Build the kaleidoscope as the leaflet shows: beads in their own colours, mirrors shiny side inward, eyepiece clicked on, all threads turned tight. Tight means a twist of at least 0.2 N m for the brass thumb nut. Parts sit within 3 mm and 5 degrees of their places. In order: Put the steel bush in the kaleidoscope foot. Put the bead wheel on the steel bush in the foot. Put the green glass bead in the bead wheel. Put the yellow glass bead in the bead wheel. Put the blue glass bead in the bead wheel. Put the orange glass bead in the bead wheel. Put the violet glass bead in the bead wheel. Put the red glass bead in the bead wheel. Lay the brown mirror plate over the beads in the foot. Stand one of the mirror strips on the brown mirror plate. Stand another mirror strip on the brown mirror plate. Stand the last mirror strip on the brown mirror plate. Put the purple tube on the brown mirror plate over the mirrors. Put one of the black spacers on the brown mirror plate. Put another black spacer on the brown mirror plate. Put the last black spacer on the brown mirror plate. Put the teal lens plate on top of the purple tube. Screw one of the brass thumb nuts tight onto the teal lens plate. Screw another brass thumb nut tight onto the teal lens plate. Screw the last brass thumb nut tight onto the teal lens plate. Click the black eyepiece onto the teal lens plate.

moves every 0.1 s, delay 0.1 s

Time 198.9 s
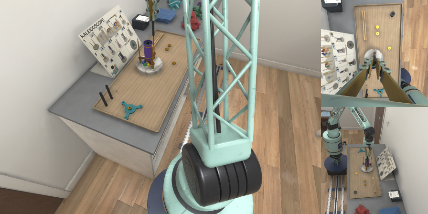C554 R488598477500600500584500446013e511465371

R500506500
R500513500
R500519500
R500522500
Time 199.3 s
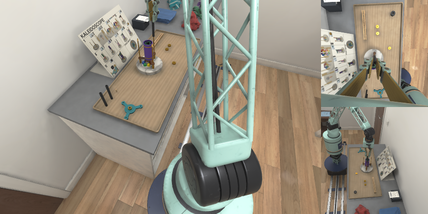C554 R488601477500600500584500446013e511466372

R500523500
R500523500
R500523500
R500523500
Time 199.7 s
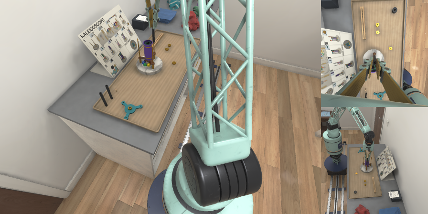C554 R488610477500600500584500446013e510469376

R500523500
R500523500
R500523500
R500522500
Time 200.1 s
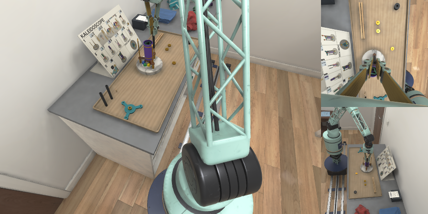C554 R488621477500600500584500446013e509472380

R500518500
R500512500
R500506500
R500503500
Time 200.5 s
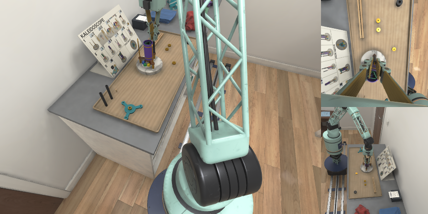C554 R488629477500600500584500446013e509475383

hold
R500501500
hold
hold
R500501500500500500510
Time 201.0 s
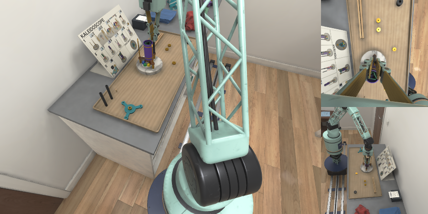C554 R488629477500600500584500446013e509475384

R500501500500500500509
hold
hold
hold
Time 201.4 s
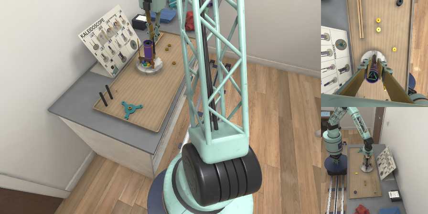C554 R488630477500600500584500446022e509475384

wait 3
R500492500
R500483500
R500470500
R499464499
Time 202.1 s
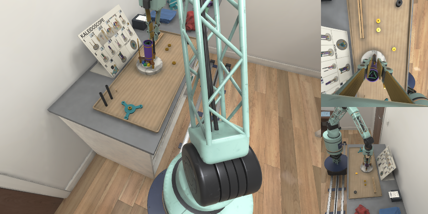C554 R488626477500600500584500446022e509474382

R496469494500498500500
R491481487499496500506
R481492474499491499500
R472498462500485499500
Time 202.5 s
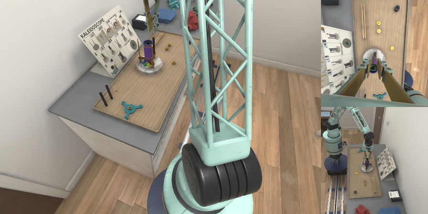C554 R486614474499600501586501449022e509468375

R465502454500482500500
R465506451499482500500
R464510450498483500500
R464510450498483500500
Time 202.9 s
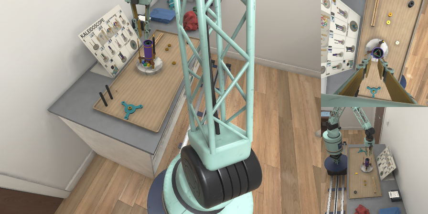C554 R472615456500600501596500471028e503461363

R464512451498483501500
R464512451499483501500
R465513451499483501500
R464515450498484501500
